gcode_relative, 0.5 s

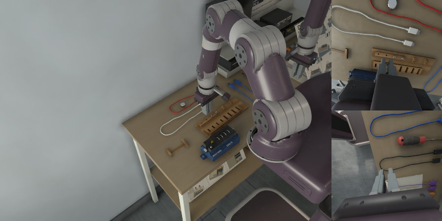R 298 -318 123, -1 1 -100, 100 0 -1, 12. L 435 82 76, 1 -1 -100, 4 -100 1, 8. Base. Camera -156 618 940, 60 -34 -73, -59 -80 -11

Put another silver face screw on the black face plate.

T1 G91 G1 X-0.4 Y0.0 Z0.1
T2 G91 G1 X-87.3 Y-11.0 Z23.6 A0.1 B-0.2 C-1.7 S7.1
